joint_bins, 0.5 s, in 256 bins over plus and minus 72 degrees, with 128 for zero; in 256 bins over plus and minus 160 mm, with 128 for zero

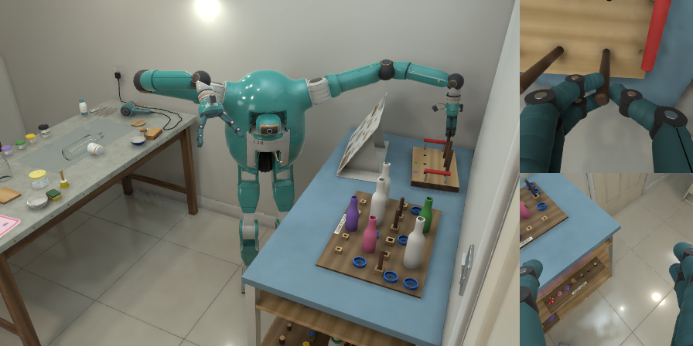R joints 115 88 -74 119 -95 60 -46, 532 -201 349, 72 27 -65, 35 -94 0, 126, tips 0 -75 146, 12 74 147, -12 74 147. L joints 109 124 -114 55 -71 81 109, 184 815 158, 6 9 -99, -93 36 -2, 3, tips 0 10 145, 12 -10 146, -12 -9 147. Torso joints 466. Base. Camera 1930 -146 1037, -86 5 -51, 7 100 -1

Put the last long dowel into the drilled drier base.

128 128 128 128 128 128 128 255 128 128 128 128 128 128 128 128 128 128 128 126 129 130 126 128 17 128 135 130 128 122 129 128 122 130 128 128 128 128
